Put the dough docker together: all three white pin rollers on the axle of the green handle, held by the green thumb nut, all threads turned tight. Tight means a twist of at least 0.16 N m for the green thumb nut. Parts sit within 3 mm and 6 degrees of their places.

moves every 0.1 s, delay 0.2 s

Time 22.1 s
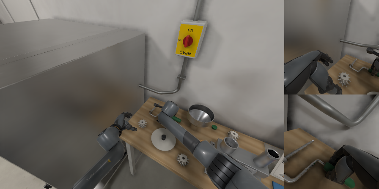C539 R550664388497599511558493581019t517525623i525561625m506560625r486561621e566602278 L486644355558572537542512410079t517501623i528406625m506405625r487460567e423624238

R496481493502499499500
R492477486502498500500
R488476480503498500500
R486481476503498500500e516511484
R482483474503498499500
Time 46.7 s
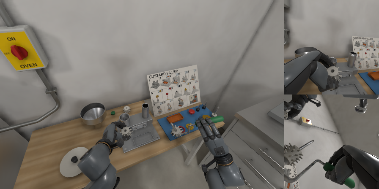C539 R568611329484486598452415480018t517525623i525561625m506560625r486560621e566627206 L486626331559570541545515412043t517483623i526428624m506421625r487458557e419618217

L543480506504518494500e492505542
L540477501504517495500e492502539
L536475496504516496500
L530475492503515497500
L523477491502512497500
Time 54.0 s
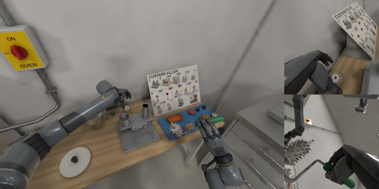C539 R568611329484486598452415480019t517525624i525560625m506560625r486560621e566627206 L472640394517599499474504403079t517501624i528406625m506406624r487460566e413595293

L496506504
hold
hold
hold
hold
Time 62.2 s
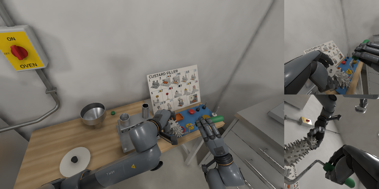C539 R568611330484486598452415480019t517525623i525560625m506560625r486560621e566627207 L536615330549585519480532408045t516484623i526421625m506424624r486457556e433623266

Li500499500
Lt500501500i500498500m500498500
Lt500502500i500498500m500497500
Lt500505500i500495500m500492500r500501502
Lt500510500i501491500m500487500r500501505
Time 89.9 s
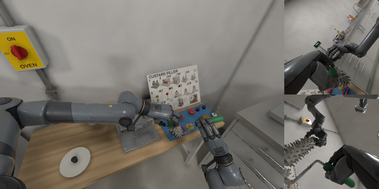C539 R568612330484486598452415480019t517525624i525560625m506560625r486561621e566627207 L533610329546588515411545508037t517480623i526427625m506426624r487460566e404568300

Rr499497499 L501499500483465494500
Rr499497499 L501500501478457492500
Rr499497499 L500499501475452491500
Rr499497499 L500499501475450492500
Rt505534487r499497499 L500500501474450492500e567538472
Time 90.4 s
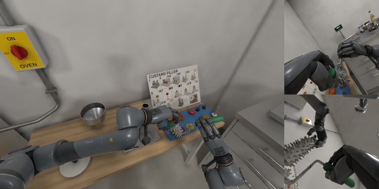C539 R568611330484486598452415480019t517525624i525560625m506560625r486561621e566627206 L534610328547587515431546445037t517480623i526427625m506426624r487460566e412606281

Rr499497499 L501500501475452492500t500499500i500502500m500501500
Rr499497499 L501500500483467495500t500493500i499507500m500507500
Rr499497499 L500500499493486499500t500488500i499512500m500512500
Rr499497499 Lt500494500i500505500m500505500
Rr499497499 Lt501491497i500505498m500503498r500500499
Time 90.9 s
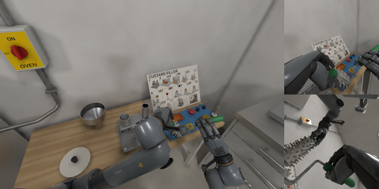C539 R568611330484486598452414480019t517525623i525560625m506560625r486561621e565627207 L533610329547587516505515401030t517477623i526431625m506430625r487460566e444625267

Rr499497499 Lt502478493i499509497m500508496r500500497
Rr499497499 Lt503469488i499515495m500514494
Rr499497499 Li499516495r500500497
Rt506534487r499497499 L500500500504508501500t503470488i499518494m500515494r500500497
Rr499497499 L499500500513526505500
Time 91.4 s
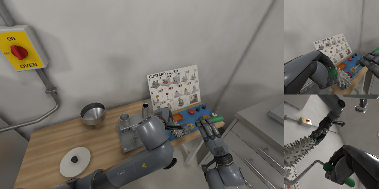C539 R568611330484486598452415480019t517525623i525560625m506560625r486561621e566627207 L533610329546587516506515401021t517471623i525433625m506434624r487459564e445624267

Rr499497499 L498501499521541508500r500500497e440480516
Rr499497499 L498500499525547508500
Rr499497499 L498501499526549508500r500499497
Rr499497499 L499501499526550508500
Ri499484493r499497499 L500500499524546507500
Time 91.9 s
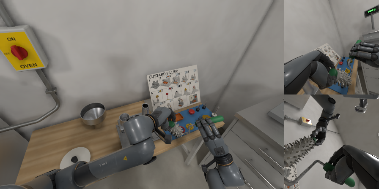C539 R568612330484486598452415480019t517525623i525560625m506560625r486561621e566627207 L534611329546588516448541425021t516471623i525434624m506434624r487459559e418612276

Rr499497499 L499499501519536506500t505470488r500499498
Rr499497499 L498500501515529505500
Ri499484494r499497499 L498500500513527504500
Ri499484494r499497499 L498500501512525504500
Ri499484494r499497499 L498500504512522505500e508448522
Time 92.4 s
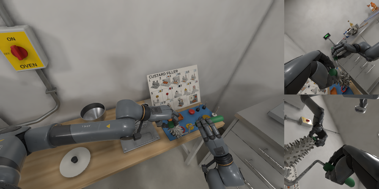C539 R568612330484486598452415480019t517525623i525560624m506560625r486562621e566627207 L533611329546587516412548495021t516471623i525434624m506434624r486458556e404576297

Ri499484494r499497499 L499500503511520505500e510483512
Rr499497499 L499500499511521504500e511510506
Rr499497499 L499500498512524505500
Rr499497499 L499500499517533507500
Rr499497499 L500499501522542508500
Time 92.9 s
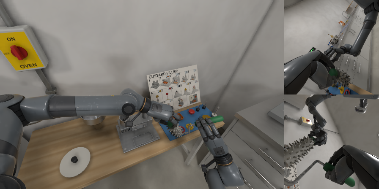C539 R568611330484486598452415480019t517525623i525560625m506560625r486562621e566627207 L533610329547587517416537540021t517471623i525434624m506434624r486458556e409567304

Rr499497499 L501499501525547509500
Rr499497499 L501499501526548509500
Rr499497499 L500499500526549509500e540486519
Rr499497499 L499499500524545509500t504477492i499513496m500511496
Rr499497499 L499499500515528506500t501492498i500504499m500504499
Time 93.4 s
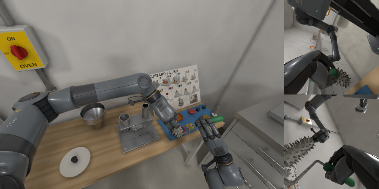C539 R568611329484486598452415480019t517525623i525560625m506560625r486562621e566627206 L533610330547587516472498596021t517471623i525434624m506434624r486458556e428566314

Rr499497499 L499500499505510503500t500501500i500499500m500499500
Rr499497499 Lt500501500i500499500
Rr499497499 L498500500499496500500t500501500i500498500m500498500
Rr499497499 L499500500490480496500t500501500i500498500m500498500
Rr499497499 L500500499480462493500t500506500i501495500m500495500r500501502e469512488
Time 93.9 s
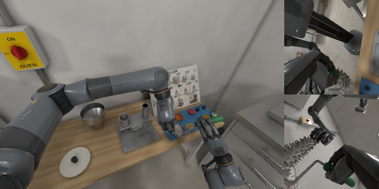C539 R568612330484486598452415480019t517525623i525560625m506560625r486562621e566627207 L533610330546587515506479598026t516474623i525432625m506432624r486458556e433564316

Rr499498499 L499501499475453492500m500494500r500501505
Rr499498499 L498500499474452491500r500501505e460511480
Rr499498499 L499500498474452490500m500498500r500501506
Rr498498500 L500500498475453491500i500499500m500501500r500501505e463497479
Rr498498500 L500500498480462493500r500501504
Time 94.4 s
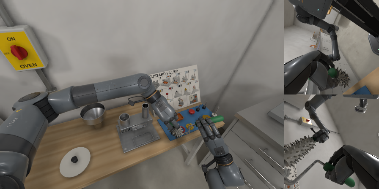C539 R568612329484486598452415480019t517525623i525560625m506560625r486562620e566627206 L533611330546588516439518577037t516480623i526427625m506425624r487459561e415570307

Rr498498500 L500499498486473494500m500501500r500500503e482483491
Rr499497499 L501499499488478495500
Rr499497499 L500500499489479495500
Rr499497499 L501500497488479495500e490529485
Rr499497499 L501499496487477495500
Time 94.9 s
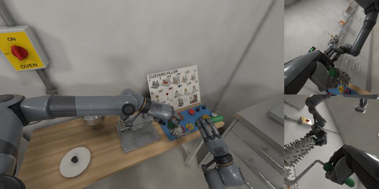C539 R568612330484486598452415480019t517525623i525560625m506560625r486562621e566627207 L533611330546588516412542521037t516480623i526426625m506427624r487460567e406564302

Rr499497499 L501499498487475495500
Rr499497499 L500499500487473495500
Rr499497499 L501500500483467495500
Rr499497499 L501500501478458493500
Rr499497499 L500499502476452492500
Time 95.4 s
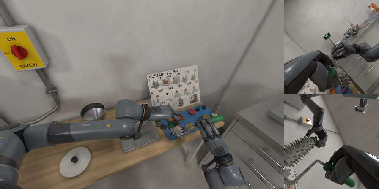C539 R568611330484486598452415480019t517525623i525560625m506560625r486562621e566627207 L533610328546587515418549471037t516480623i526426625m506427624r487460567e407596287

Rr499497499 L500499501475450492500
Rr499497499 L500499501474450492500
Rr499497499 L501500501475451492500
Rr499497499 L501500500482465495500e551513490
Rr499497499 L500500499492484498500
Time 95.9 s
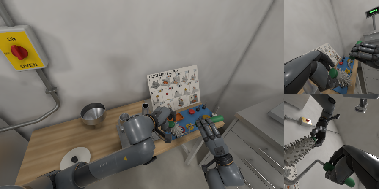C539 R568611330484486598452415480019t517525623i525560625m506560625r486561621e566627207 L533610329547587515483526405037t516480623i526426625m506427624r487460567e439624268

Rr499497499
Rr499497499
Rr499497499 L500500499t500499500i500501500m500501500
Rr499497499 Lt500494500i499506500m500506500
Rr499497499 L501501498t500488500i499512500m500512500
